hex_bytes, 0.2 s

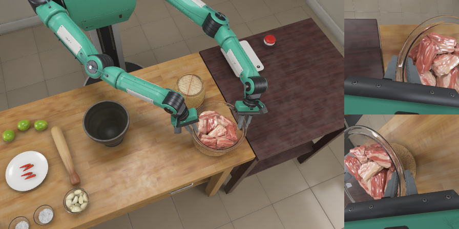R 127 1211 553, 46 87 -17, -89 44 -12, 16. L 349 1208 578, -9 89 -45, -98 -16 -11, 20. Camera 1334, 2 89 46, 100 -3 0

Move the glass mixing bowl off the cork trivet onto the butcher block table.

8107FC77C800800800FFF81582A7C5800800800FFF
